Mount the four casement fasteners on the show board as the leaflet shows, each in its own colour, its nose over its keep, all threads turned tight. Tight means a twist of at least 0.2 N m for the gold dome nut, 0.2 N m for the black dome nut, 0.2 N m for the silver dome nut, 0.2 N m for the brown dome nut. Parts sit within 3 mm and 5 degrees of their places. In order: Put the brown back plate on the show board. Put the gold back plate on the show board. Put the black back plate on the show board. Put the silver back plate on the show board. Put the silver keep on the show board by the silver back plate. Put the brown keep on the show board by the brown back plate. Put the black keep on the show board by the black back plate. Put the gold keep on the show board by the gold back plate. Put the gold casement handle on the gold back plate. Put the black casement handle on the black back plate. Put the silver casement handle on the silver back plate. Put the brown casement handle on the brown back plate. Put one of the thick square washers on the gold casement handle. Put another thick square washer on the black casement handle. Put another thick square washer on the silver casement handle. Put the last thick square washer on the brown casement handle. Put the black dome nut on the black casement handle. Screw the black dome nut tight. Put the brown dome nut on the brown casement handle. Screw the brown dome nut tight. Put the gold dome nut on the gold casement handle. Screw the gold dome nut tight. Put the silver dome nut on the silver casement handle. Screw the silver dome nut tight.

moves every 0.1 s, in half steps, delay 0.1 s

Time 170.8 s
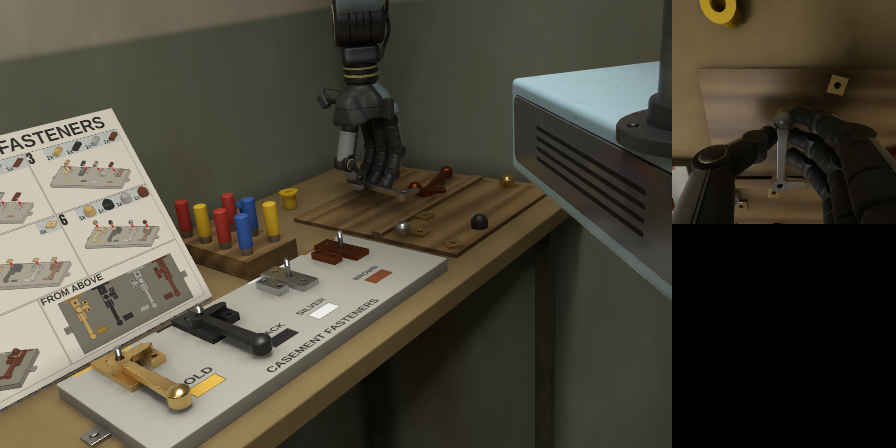C521 R511586530497600503571500570010t500481675i530516678m500514678r470514678e526437445

hold
hold
hold
R500484496500486498500
R499470490500472498500
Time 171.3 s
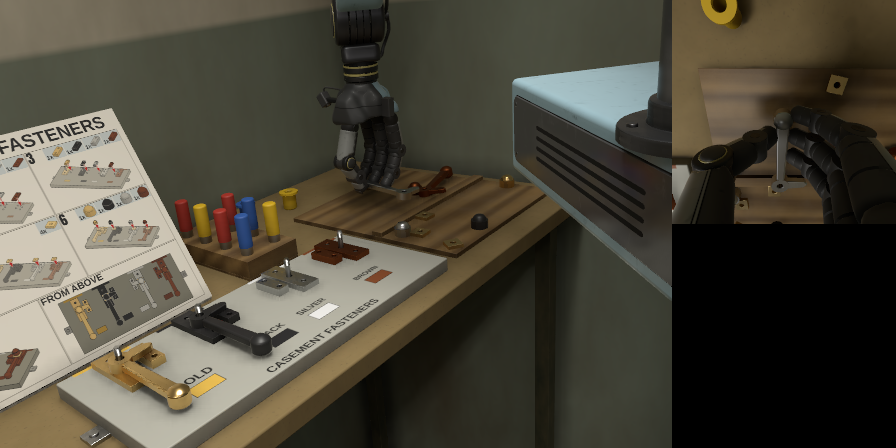C521 R511585530497600503569500573010t500481675i530516678m500514678r470514678e527436445

R496460472500456498500
R493460453498444498500
R488466435498432496500
R487474423500424496500e516448465
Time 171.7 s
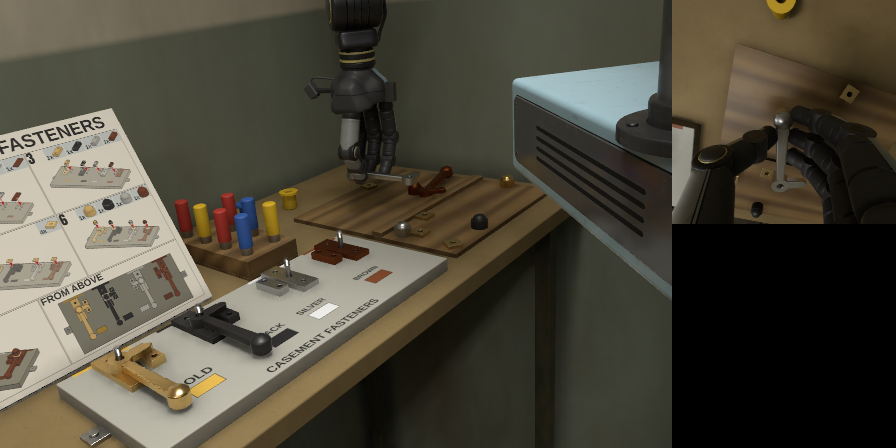C521 R509578521498600502537499593010t500481675i530516678m500514678r470514678e531427440

R485484415500420496500
R485490413500420496500
R485494415500422498500
R485496413500422498500
